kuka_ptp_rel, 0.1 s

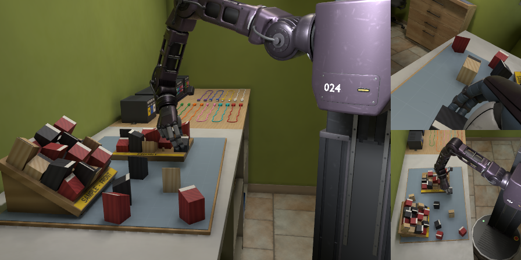R joints -4 114 -83 93 25 58 44, 138 -469 79, -17 26 -95, 82 57 1, 34, tips 13 16 104, 20 62 105, 5 62 105, -8 34 48, -18 34 43. Torso joints 668. Base. Camera 877 276 393, -71 -66 -25, -67 74 -2

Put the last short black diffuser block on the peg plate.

PTP_REL {A1 0.07, A2 -2.01, A3 -2.26, A4 -5.89, A5 0.41, A6 4.43, A7 -0.34}
GRIP(19.1)
